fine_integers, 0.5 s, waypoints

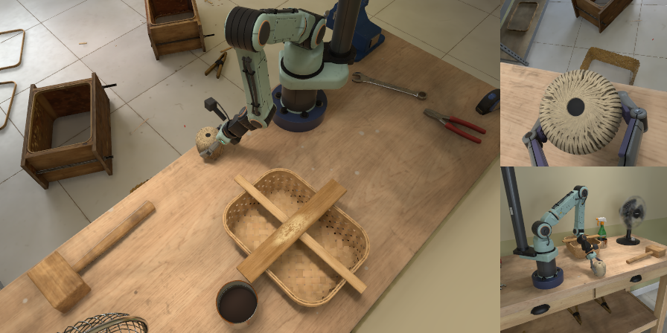R 148 -251 35, -21 -60 -78, -94 33 0, 71. Camera 752 -95 854, -54 -4 -84, -2 100 -4
14755,-25096,3537,14661,-20673,5224,7123

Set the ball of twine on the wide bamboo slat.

24752,-16598,16707,19388,-17385,6906,6155
